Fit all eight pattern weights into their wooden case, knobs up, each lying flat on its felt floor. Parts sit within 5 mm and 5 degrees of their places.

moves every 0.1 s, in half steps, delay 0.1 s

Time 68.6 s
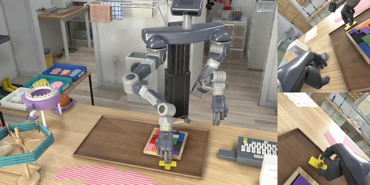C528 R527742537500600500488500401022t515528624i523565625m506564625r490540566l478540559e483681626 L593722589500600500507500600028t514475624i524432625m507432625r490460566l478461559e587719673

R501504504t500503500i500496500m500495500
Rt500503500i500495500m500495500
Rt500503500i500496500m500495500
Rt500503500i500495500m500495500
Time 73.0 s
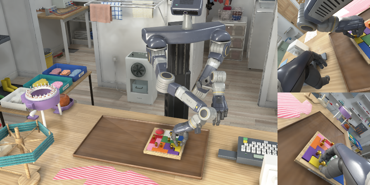C528 R543741566492600505405491529004t515535624i524553625m506554625r490543556l478541551e528676616 L593722588500600500507500600028t514475624i524432625m507432625r490460566l478461559e587719674

R499500504
hold
hold
R501496504
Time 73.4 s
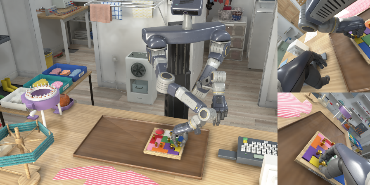C528 R543741566492600505405491529004t515535624i524553625m506554625r490543556l478541551e528676616 L593722589500600500507500600028t514475624i524432625m507432625r490460566l478461559e587719674

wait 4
R499496504
hold
hold
hold
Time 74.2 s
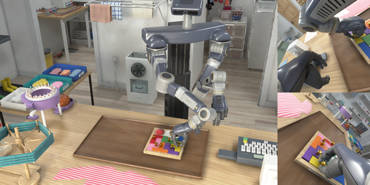C528 R543741566492600505405491529004t515535624i524553625m506554625r490543556l478541551e528676616 L593722589500600500507500600028t514475624i524432625m507432625r490460566l478461559e587719674

R500498506t500505498i499498499m500497498
Rt499500500i500499500m500499500
Rt500499500i500502500m500502500
Rt500498500i500503500m500503500
Rt500497500i500504500m500504500
